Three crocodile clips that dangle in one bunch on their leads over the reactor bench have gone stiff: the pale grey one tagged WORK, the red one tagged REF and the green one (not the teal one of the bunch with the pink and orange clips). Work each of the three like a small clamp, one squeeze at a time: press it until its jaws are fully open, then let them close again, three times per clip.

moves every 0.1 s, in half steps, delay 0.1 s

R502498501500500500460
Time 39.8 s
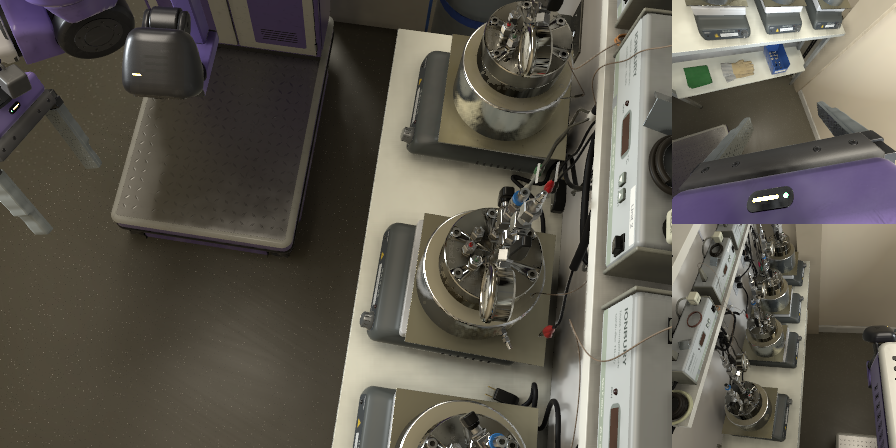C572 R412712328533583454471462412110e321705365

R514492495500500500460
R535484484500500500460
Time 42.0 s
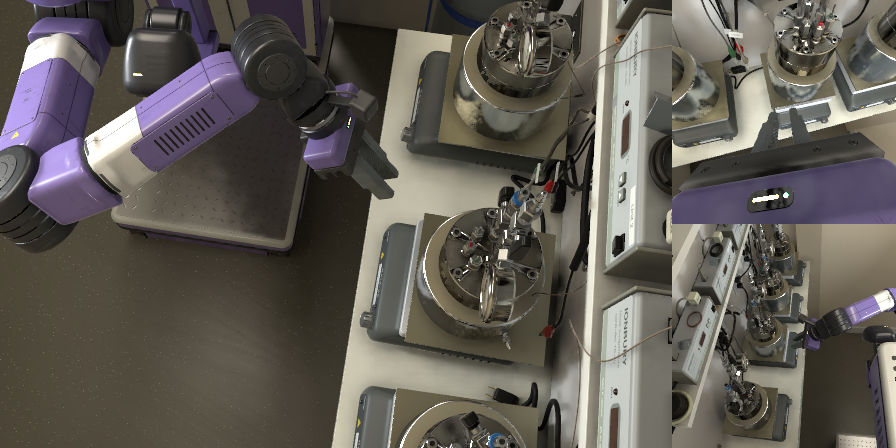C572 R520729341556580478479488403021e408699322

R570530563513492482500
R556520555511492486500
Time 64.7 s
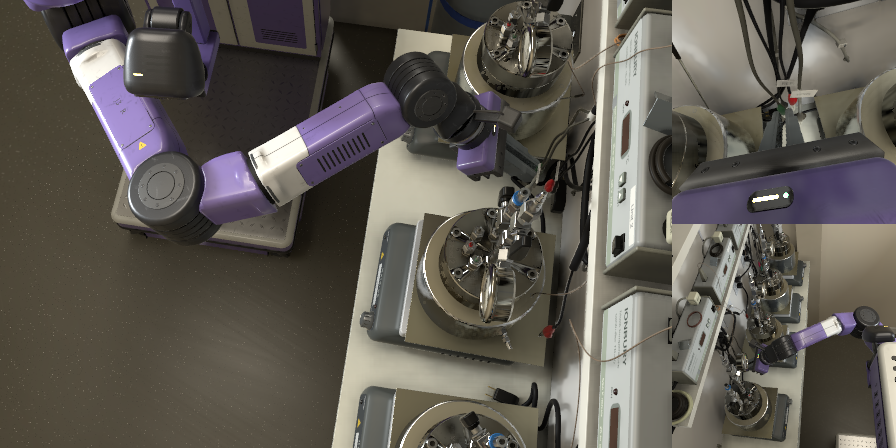C572 R570746350569572488484500401008e446715328

hold
hold
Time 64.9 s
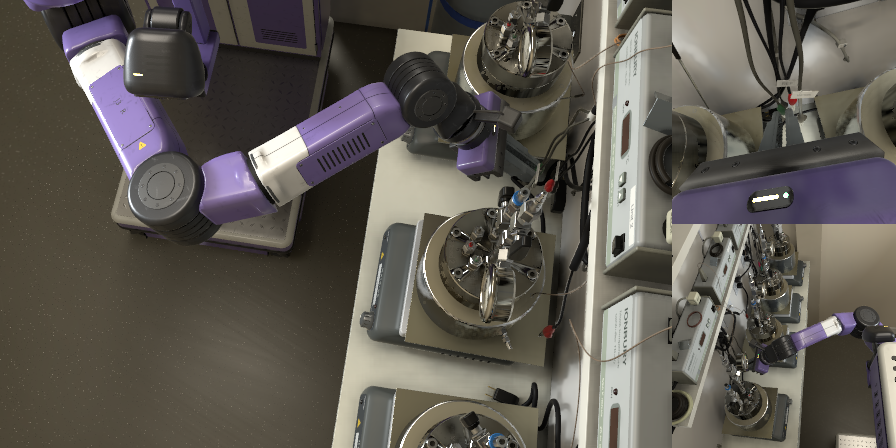C572 R570746350569572488484500401008e446715328

hold
R497496500500500500510
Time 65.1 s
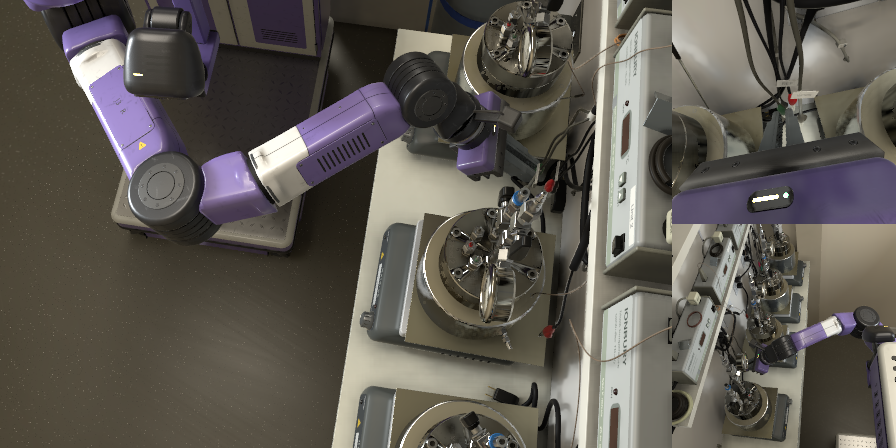C572 R570746350569572488484500401008e446715328

R497496500500500500509
hold
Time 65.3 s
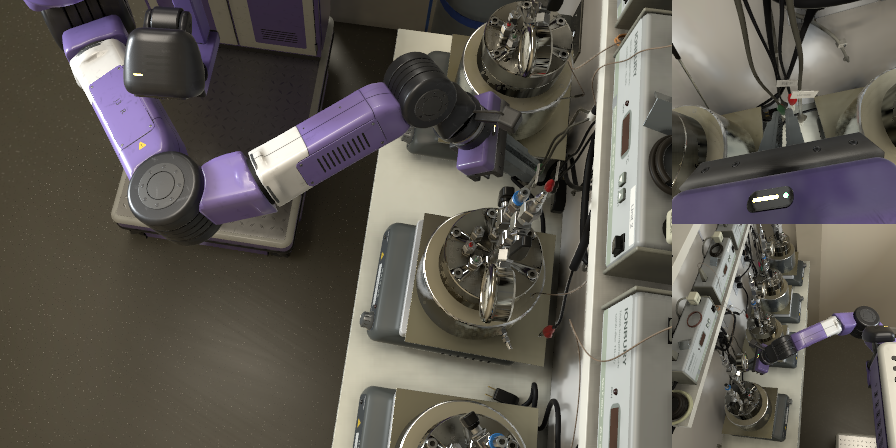C572 R570746350569572488484500401010e446715328

hold
hold
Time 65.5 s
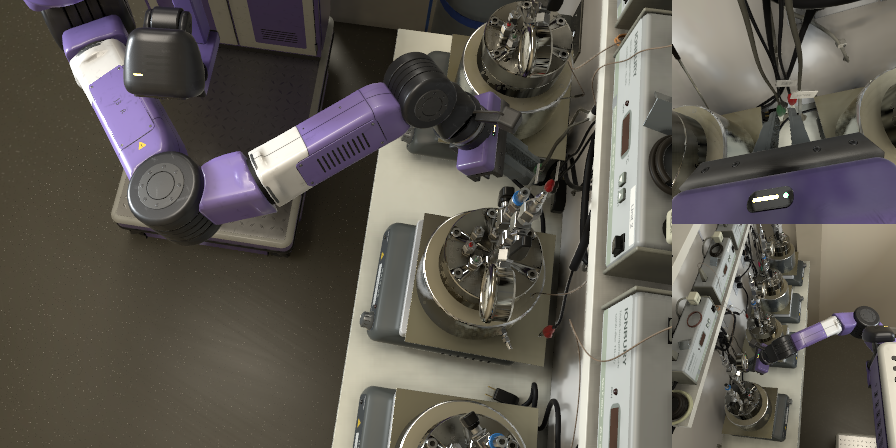C572 R570746350569572488484500401017e446715328

hold
hold
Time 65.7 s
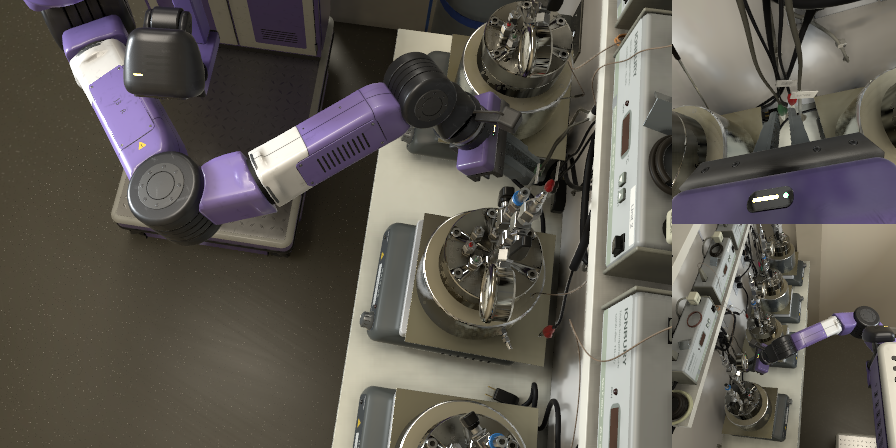C572 R570746350569572488484500401017e446715328

hold
R498496503500500500483
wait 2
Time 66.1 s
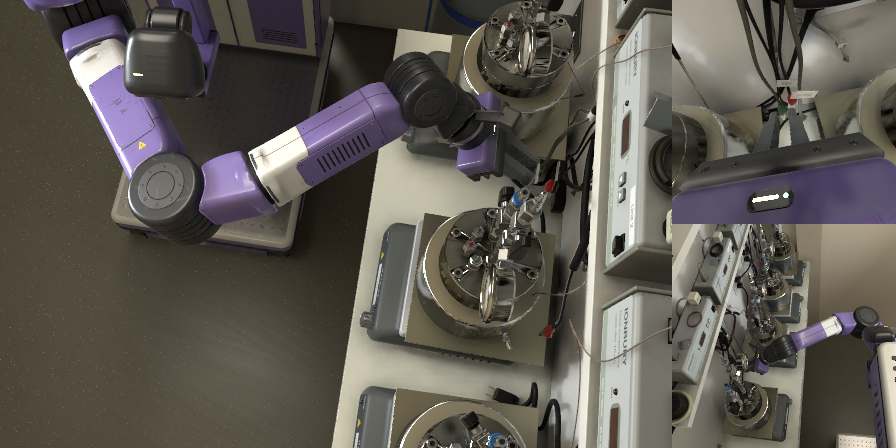C572 R570746350568572488484500401014e446715329

hold
R497498500
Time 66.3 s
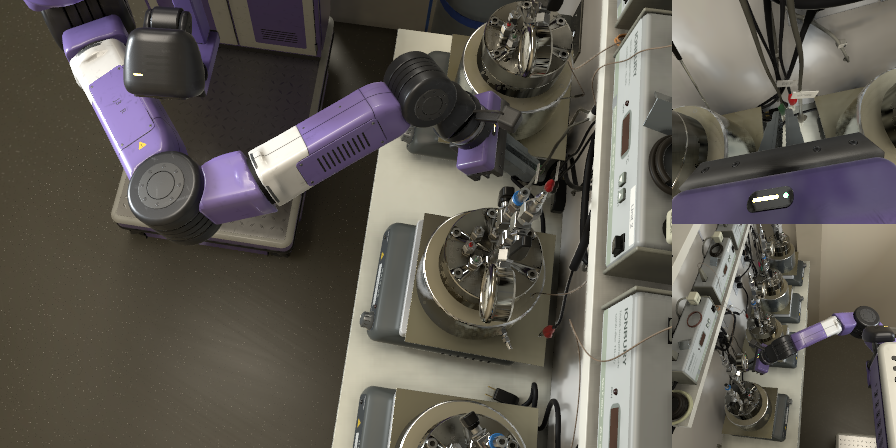C572 R570746350569572488484500401008e446715329

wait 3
R499498502500500500510
hold
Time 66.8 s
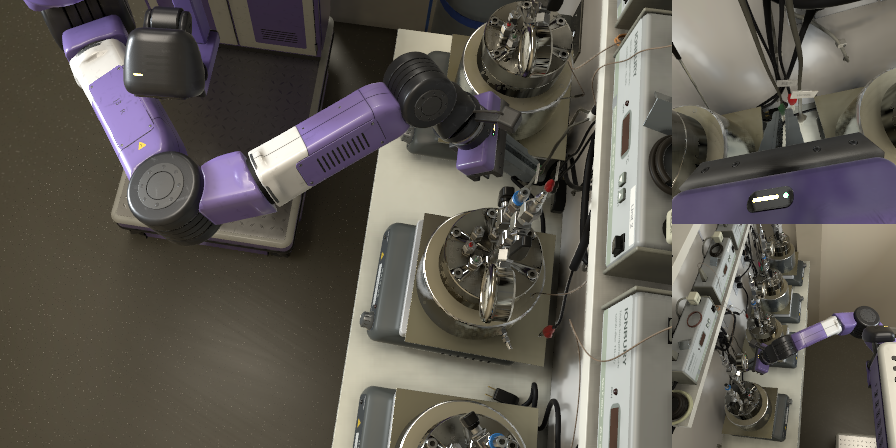C572 R570746350569572488484500401008e446715328

hold
hold
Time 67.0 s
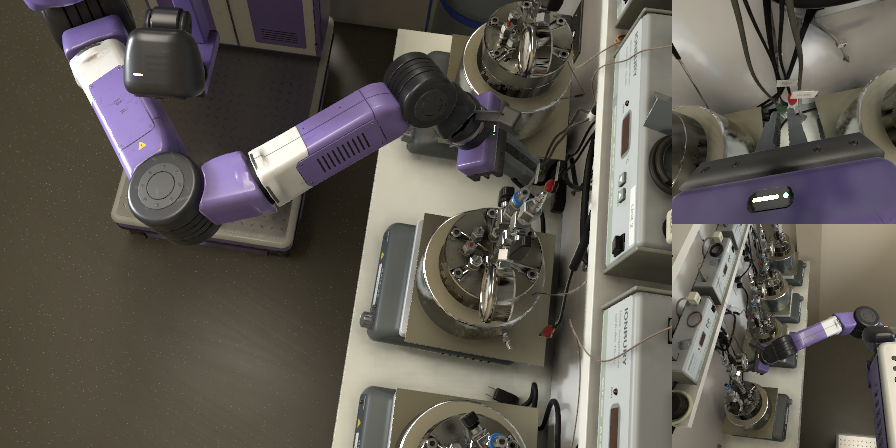C572 R570746350569572488484500401018e446715328

hold
hold
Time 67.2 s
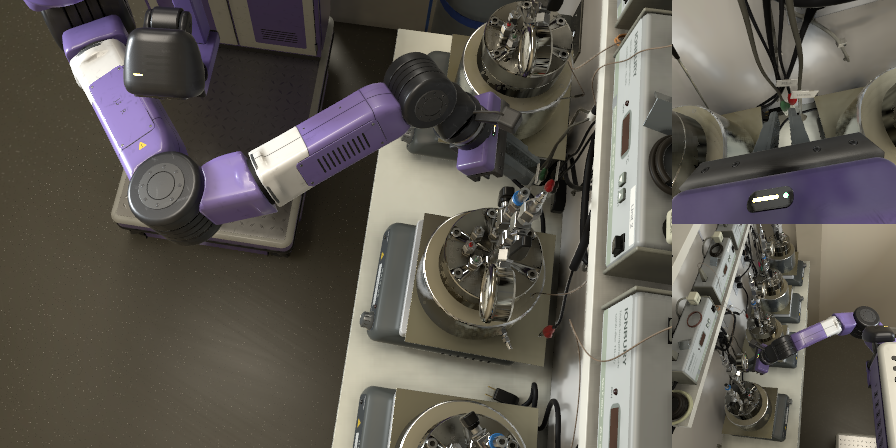C572 R570746350569572488484500401018e446715328

hold
hold
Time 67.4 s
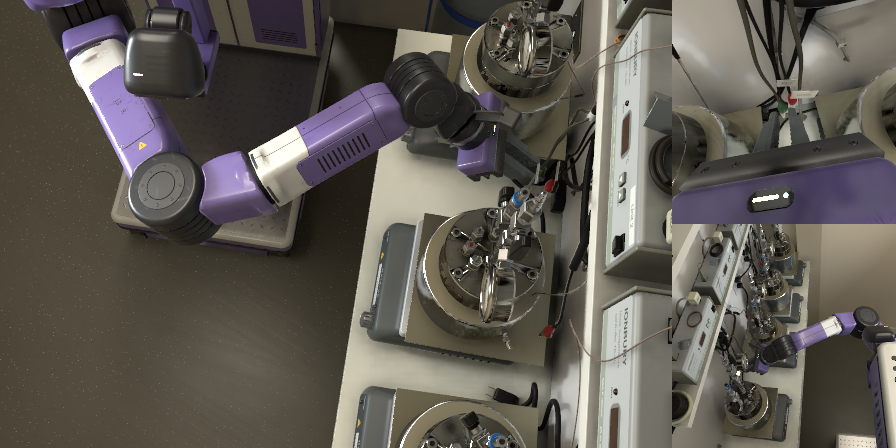C572 R570746350568572488484500401018e446715329

hold
hold
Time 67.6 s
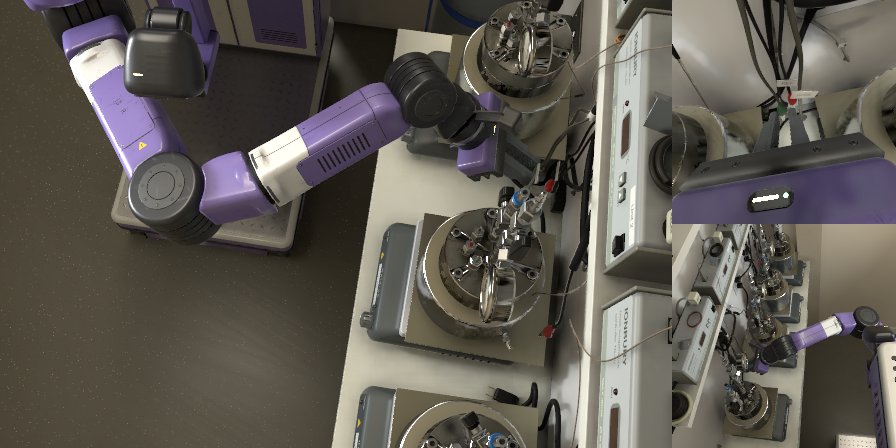C572 R570746350569572488484500401018e446715329

R496496502500500500482
hold
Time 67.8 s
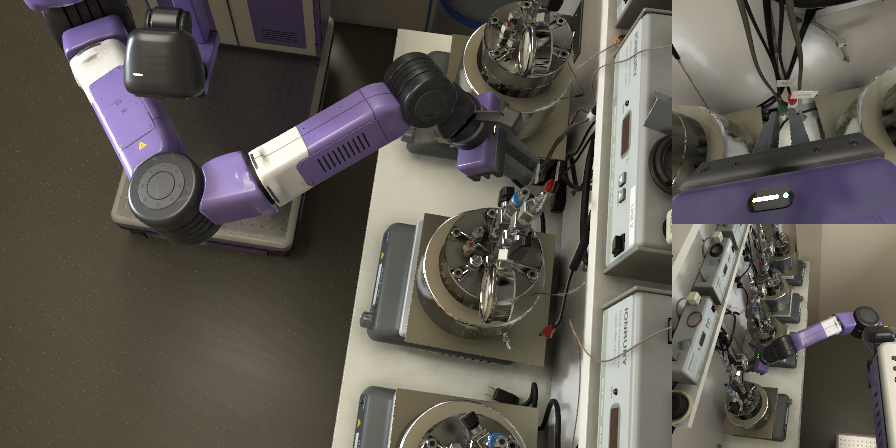C572 R570746350568572488484500401018e446715328

hold
R499496502
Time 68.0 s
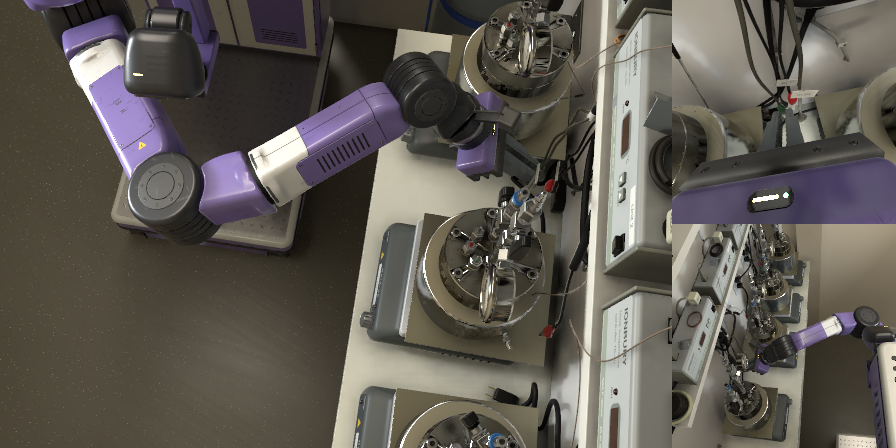C572 R570746350568572489484500401008e445715328

hold
hold
R497496500498500499512
